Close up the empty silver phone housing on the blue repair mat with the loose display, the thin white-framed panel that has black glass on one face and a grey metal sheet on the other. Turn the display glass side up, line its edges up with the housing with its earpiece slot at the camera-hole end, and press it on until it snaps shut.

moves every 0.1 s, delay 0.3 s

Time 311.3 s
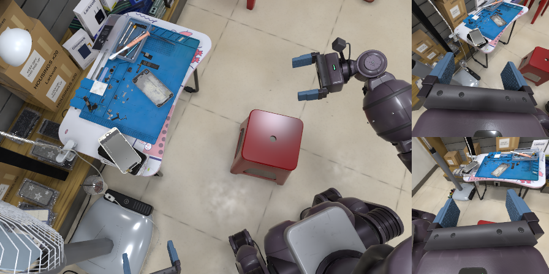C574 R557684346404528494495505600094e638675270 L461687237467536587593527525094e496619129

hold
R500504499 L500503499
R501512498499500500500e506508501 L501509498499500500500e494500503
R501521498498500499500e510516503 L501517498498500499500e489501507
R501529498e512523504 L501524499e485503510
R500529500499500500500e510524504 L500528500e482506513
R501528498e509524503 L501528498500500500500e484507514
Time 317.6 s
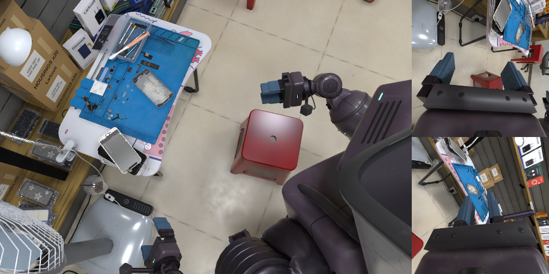C574 R536699342401513492485406531028e646709289 L458722246458561567542447574094e480638147

R492492499515498503500e494501503 L498501506485510510500
R493494499511499502500 L498501507485510510500
R496497499506499501500 L498501506486511509500
L498501505487510508500
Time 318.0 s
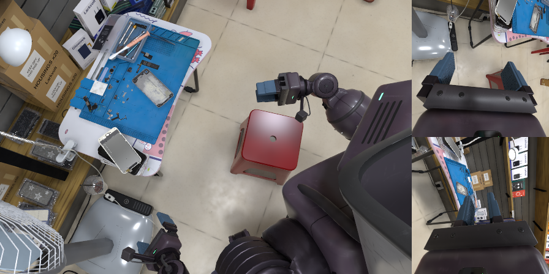C574 R532696341401510492490401507028e644710291 L457723248456567560558470576094e463635155

L498501505488509507500
L499501504491507506500
L500500502495504503500
hold
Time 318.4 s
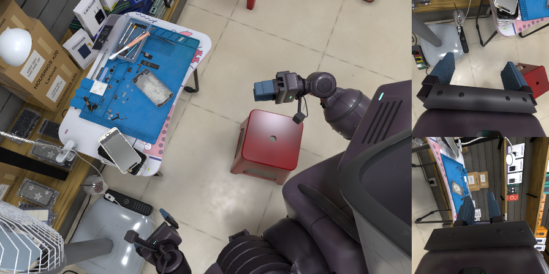C574 R531694341401509491491400499028e643710292 L456723251455573552571493570094e450633165

hold
hold
Le507504494
Le519510484
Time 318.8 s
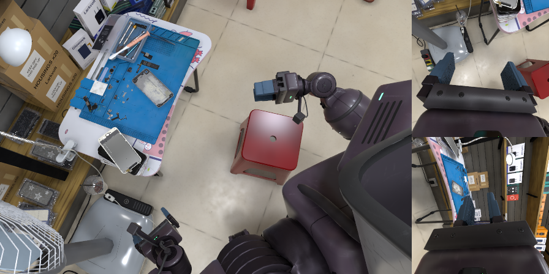C574 R531694341401509491491400499028e643710292 L456723251455574550574500567094e445632170

L500500500e530515475
Le536518473
Le536517474
L499500500e536517478
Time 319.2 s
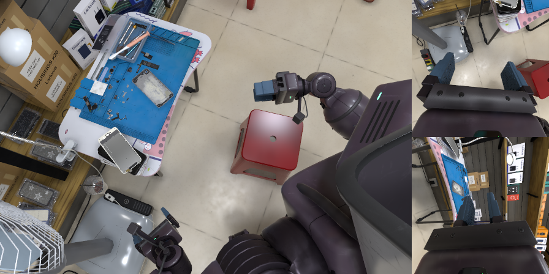C574 R531695341401509491491400499028e643710292 L456723252455574550574500567094e448634167

Le537518481
L499499500500500501500e538520484
Le537520487
L500500500e537518487
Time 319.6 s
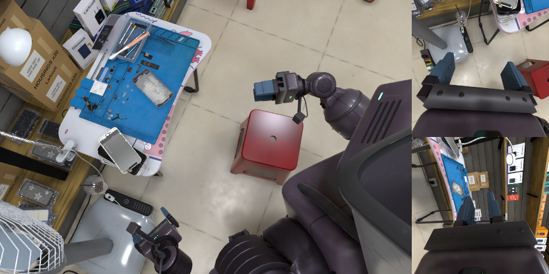C574 R531694341401509491491400499028e643710292 L456723252455574550574500567094e462640157

Le537518490
Le538520494
Le537519495
Le537519497
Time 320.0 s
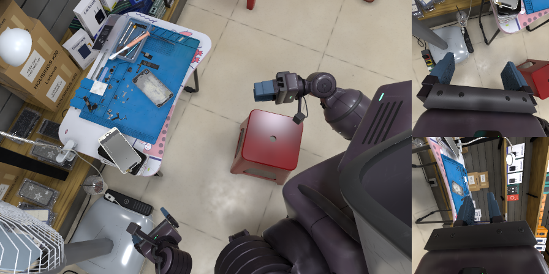C574 R531695341401509491491400500028e643710292 L456723251455574550574500567094e477648151

L499500500e537518498
Le535518501
Le535518503
L500500500e536518504
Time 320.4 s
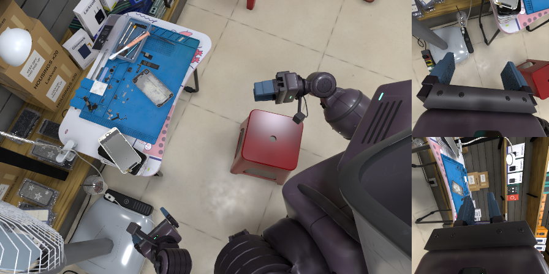C574 R531695341401509491491400500028e643710292 L456723252455574550574500567094e492655149

Le526513504
hold
hold
hold
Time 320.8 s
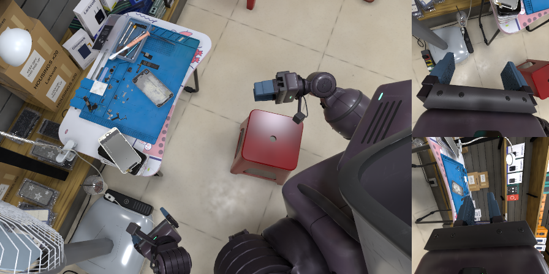C574 R531694341401509491491400499028e643710292 L456723252455574550574500567094e506663150

hold
L493500512499500499500
L486499526498500499500
L479499540497501498500e459531528
L477499545497501497500e455533535
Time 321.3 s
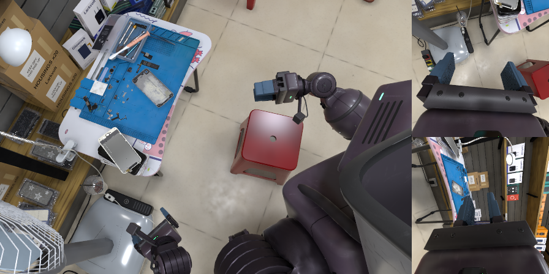C574 R531695341401509491491400499028e643710292 L456723252455574550574500567094e509664151

L475499548497501497500e452531540
L474500548497500497500e452527544
L474500549497500497500e455524547
L474502549497501497500e459521549
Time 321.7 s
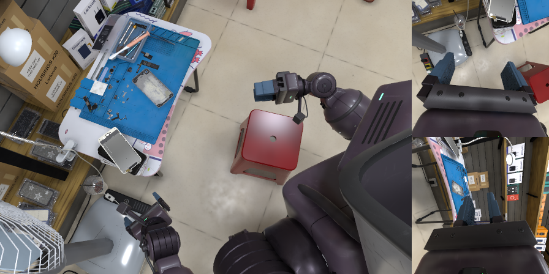C574 R531695341401509491491400500028e643710292 L449723265458577548575500566094e494674160

L474504549497501498500e462518550
L475506547497501498500e466514551
L475508546497501497500e471512550
L477510543497501497500e476510548
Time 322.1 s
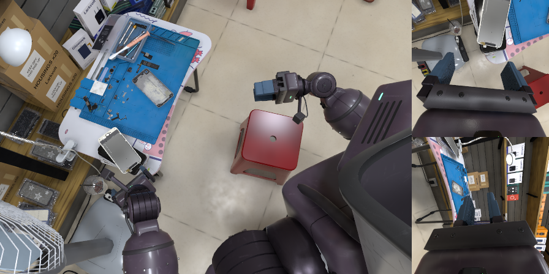C574 R531694341401509491491400499028e643710292 L438723285461581545575500566094e476684179

L481511536497501498500e482507540
L486509527498500499500e488504531
L492504515499500499500e494502517
hold
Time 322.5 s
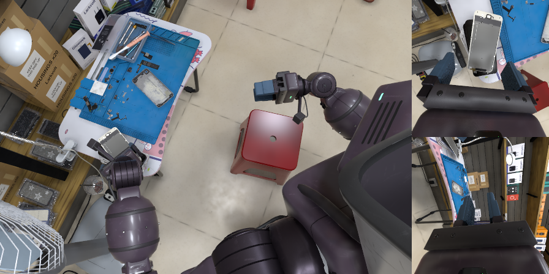C574 R531694341401509491491400499028e643710292 L428726303465584542576500565094e464690199

hold
hold
hold
L497506503500500500494
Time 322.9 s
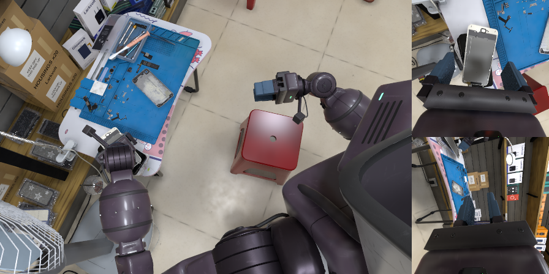C574 R531695341401509491491400500028e643710292 L424728311466585540576500565094e460691207

L494513507
L492518510
L492519511
L494519508
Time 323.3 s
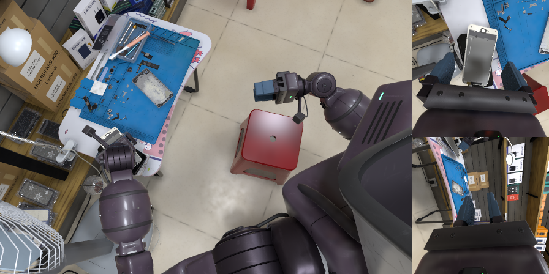C574 R531694341401509491491400499028e643710292 L424729311466585540576500565094e460691208

L496517505e505505507
L499513501e505505503
L500509500e504503501
hold
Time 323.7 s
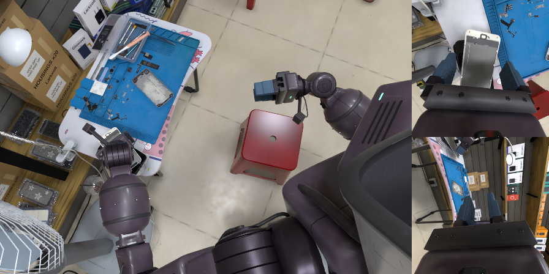C574 R531695341401509491491400499028e643710292 L421736315466585540576500565088e460692212

L500501500
hold
L500501500500500500460
L500500500500500500460
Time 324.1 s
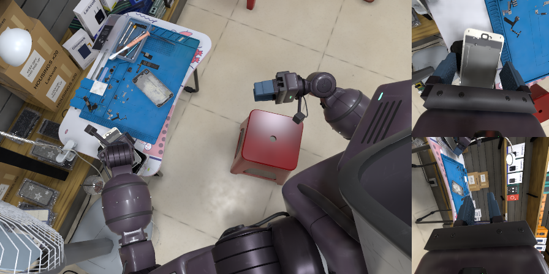C574 R531694341401509491491400499028e643710292 L420740315466585540576500565088e462693213

L500500500500500500460
hold
L500500500500500500490
L500500500500500500490
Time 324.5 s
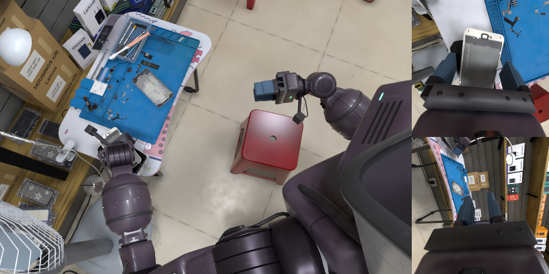C574 R531695341401509491491400499028e643710292 L420741315466585540576500565087e462694213

L500498500500500500490
L500495500
L500489500
L501484499
L502480498
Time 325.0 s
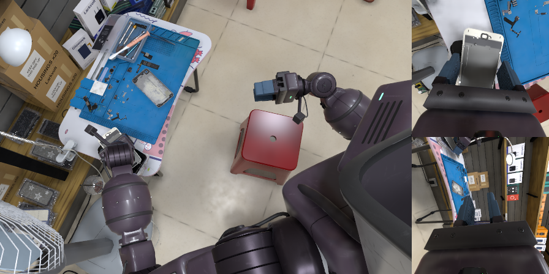C574 R531695341401509491491400499028e643710292 L420740315466585540576500565076e462693213

L503478496e497496494
L502482497
L502491498
L500498500
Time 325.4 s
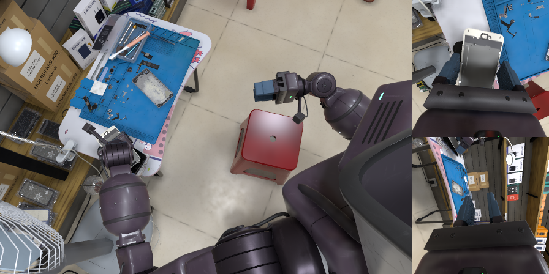C574 R531694341401509491491400499028e643710292 L421735315466585540576500565076e460692212

hold
hold
R489498508500499499500 L508489507501503499500
R478497517500498499500e484500531 L518478514501507497500
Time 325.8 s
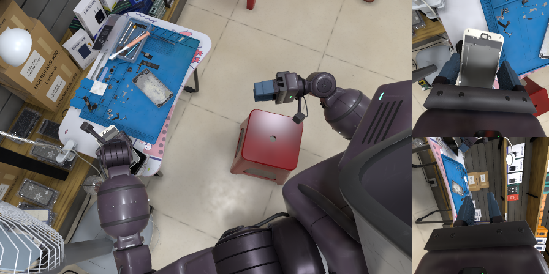C574 R531695341401509491491400499028e643710292 L421730314466585540576500565076e459691211

R467495526501496498500e475498544 L526468521502509496500
R464497529501495497500e469495546 L531465524502510495500
R459495529501495497500 L534463527502511494500e491498520
R457497527500495497500 L537465528502511494500e492500524
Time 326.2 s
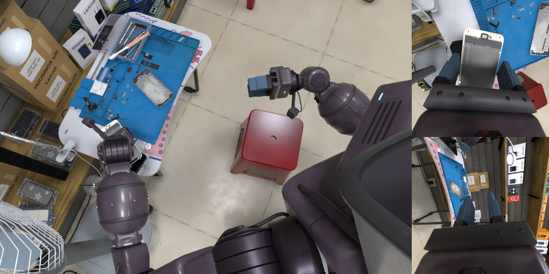C574 R525694345401510489490400499028e639710297 L426724318470585543580498560076e458690212

R454498525500495497500 L539469528503511494500e495501526
R453499521501495497500 L541471529503511494500e496502528
R451501514501496497500 L542475529503511495500e499503530
R450505506501496497500 L540479528503510495500e501504530
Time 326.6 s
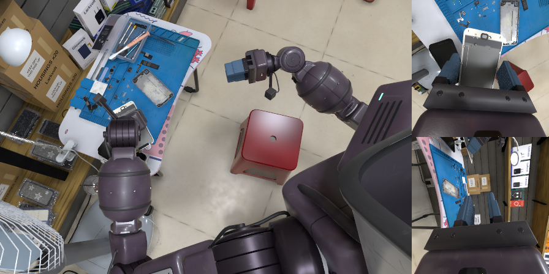C574 R508692356403514482486401498028e625708315 L440710328483586549587490548076e454689219

R451506498501496497500 L534483523503509496500e503504525
R455508491501496497500 L526486517503507497500
R463508489500496498500 L515493509
R472507491500497498500 L505497504
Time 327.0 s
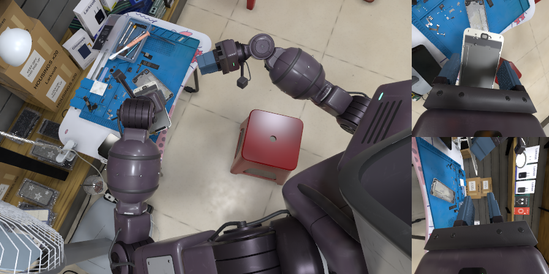C574 R488693361405518476483402495028e607702326 L456700340497584554592482534076e453691231

R485504495
hold
hold
hold
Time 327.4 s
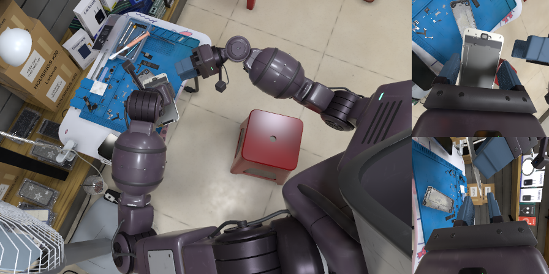C574 R475696358407520471480402494028e593697328 L461698343501583556593480529076e454691236

R492503495
R484504490
R478505488500499499500
R478505491
R482504494
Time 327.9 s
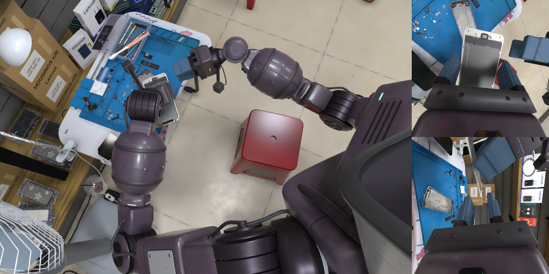C574 R473697357406521471480402494028e592697328 L461698343501583556593480529076e454691236

R486503495
R493501498
hold
hold
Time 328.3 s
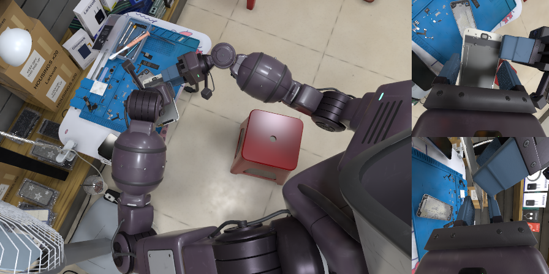C574 R465699353407522470479402494028e585694326 L461698343501583556593480529076e454691236

R501500500500500500472
hold
R500500500
hold
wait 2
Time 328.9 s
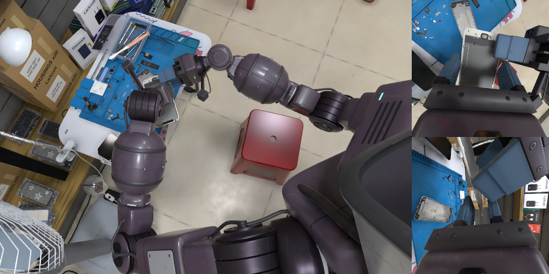C574 R463699352407522470479402494028e583694326 L461698343501583556593480529076e454691236

hold
hold
hold
hold
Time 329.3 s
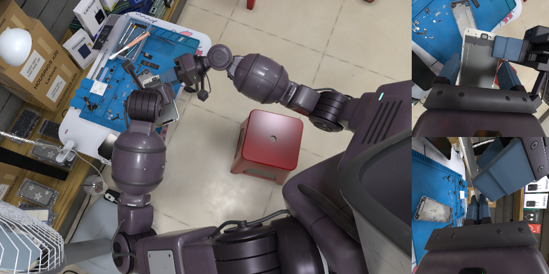C574 R463699352407522470479402494003e583694326 L461698343501583556593480529076e454691236

L500500500500500500518
hold
hold
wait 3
L500496498
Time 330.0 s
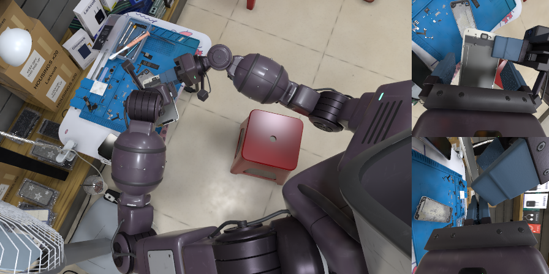C574 R463699352407522470479402494002e583694326 L461698343501583556593479529094e454691236

L499489494
R500500500506499502500 L498481491
R500500500516496505500 L497476491e492494500
R500500500529493509500 L497478494e494495503
R500500501540491512500 L496482499
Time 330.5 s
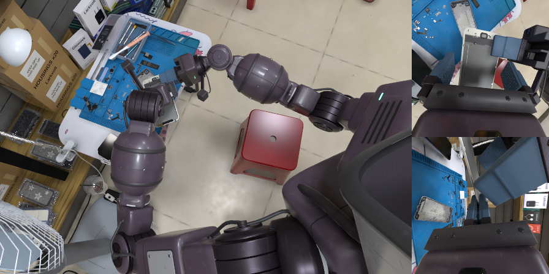C574 R463699352407522470479402494002e583694326 L461696342501583556593480529094e453691236

R500499500548489515500 L496487504501500500500
R500500500552488516500 L495491510
R500501500554487517500 L494495515502500500500
R500500500555487517500 L493497519
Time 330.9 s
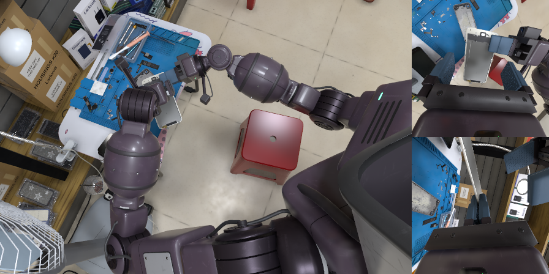C574 R463699352407522470492410458002e584693327 L460687340501583556593479529094e450688236

R500499500555487517500 L493499521502500501500e502500516
R500499500555487517500 L493500523502500501500e503501518
R500500500555487517500 L494502523502499500500
R501501501555488517500 L493503522502499500500
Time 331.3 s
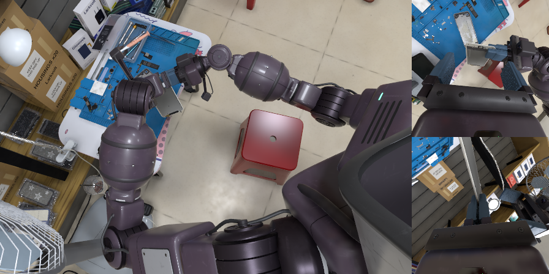C574 R463699352407521470521463410002e585693330 L457685345501582557593479529094e449687241

R500500500555487517500 L494502521503499501500
R500499500556487517500 L495502519
R500499500553488517500 L495502518502500500500
R500500500549489516500e503498505 L495503515502500500500
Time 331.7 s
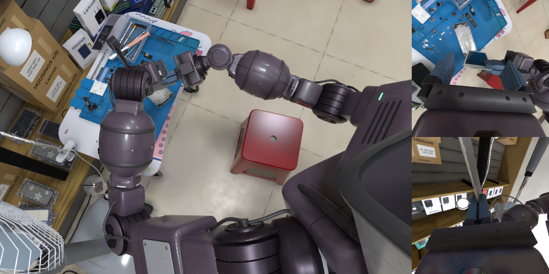C574 R463699353407522470536541416002e586692332 L455685354500580559593479529094e450687248

R500501500541490513500 L496502513
R500500500533492510500 L497501511
R500500500521495506500 L498501508e503502507
R500499500510498503500
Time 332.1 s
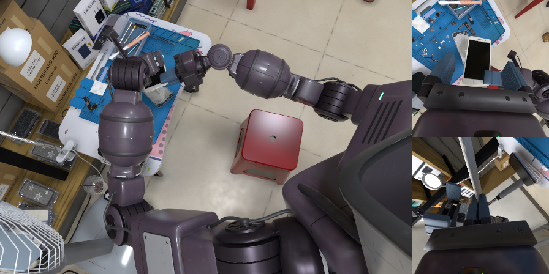C574 R463699352407521470530592473002e586691333 L452686361499579562593479529094e450686253

hold
hold
hold
L500509504500499500500
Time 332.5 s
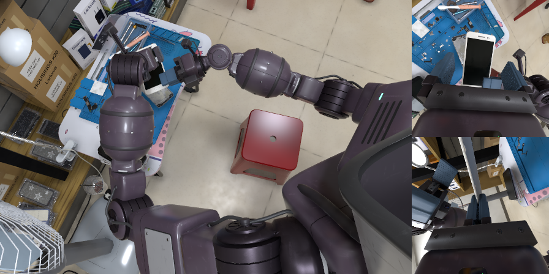C574 R463699352407522470521598506002e587691334 L452687365499578562593478529094e451686256

L501517508
L503522510500499500500
L503521509500499500500
L503517505
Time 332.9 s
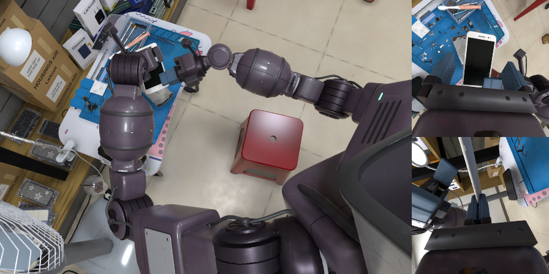C574 R463699353407522470521598507002e587691334 L451687365498578562593479529094e451686256

R500500500 L502513502
hold
hold
L500500500
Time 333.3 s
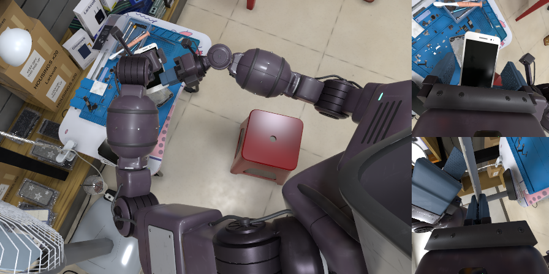C574 R463699352407522470521598506002e587691334 L453696369498578562593478530094e454688257

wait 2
L500501500
L500502500499500500460
L500502500499500500460
L500500501500500500460
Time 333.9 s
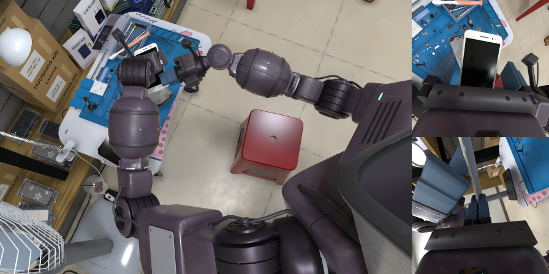C574 R463699352407522470521598506002e587691334 L453697369498578562593479530094e454689257

hold
hold
L500500500500500500460
L500500500500500500490
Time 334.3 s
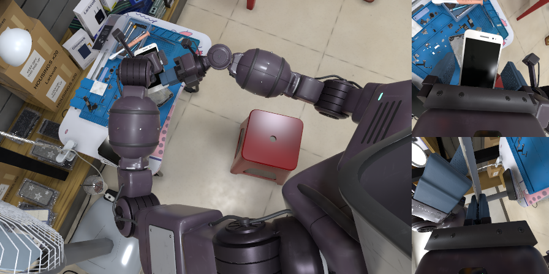C574 R463699352407522470521598506002e587691334 L453698369498579562593479530087e454689257

L500500500500500500490
L500500500500500500490
hold
hold
hold
hold
hold
R500500500500500500522
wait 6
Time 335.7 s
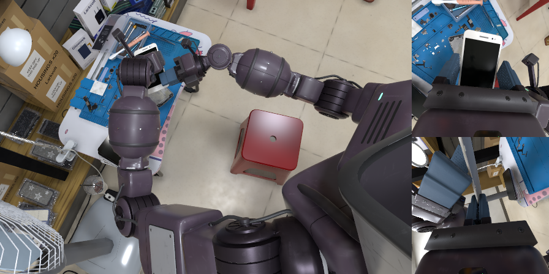C574 R463699352407522470521598506002e587691334 L453698369498579562593479530076e454689257

hold
R507498502 L499504499500499500500e504503499
R518496505 L497512498e506505497
R530493510500500500540 L496521498499497501500
R538492513500500500540 L494528499498493503500
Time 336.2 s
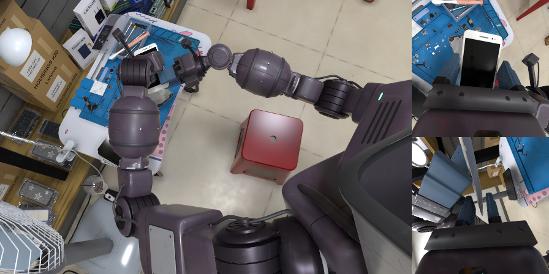C574 R463699352407522470521598506024e587691334 L453698369498579562593479530076e454689257

R543490514500500500540 L495536500496489505500
R545490514500500500540 L496542501495486506500e519513503
R544489514500500501540 L498546502495484507500e524515506
R543490514500500501540 L500547502496483507500e527515508
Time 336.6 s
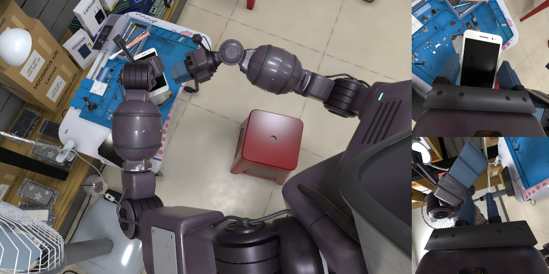C574 R473696356407522470521598507024e596693336 L451705368494579560592481535076e457691256

R538491512500499500540 L502545502497484507500e526512510
R531492510500499500528 L502541503497486506500e524510511
R520495506 L502535503498488506500
R510499502 L502528502498490505500
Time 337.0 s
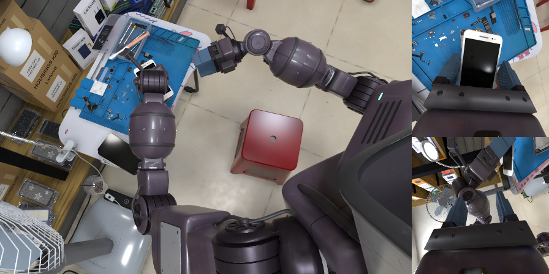C574 R491692361407522471521598507066e612695339 L450723369475582552584491554076e465696258

L501517501499494503500
L501507501
L500502500500499500500
hold
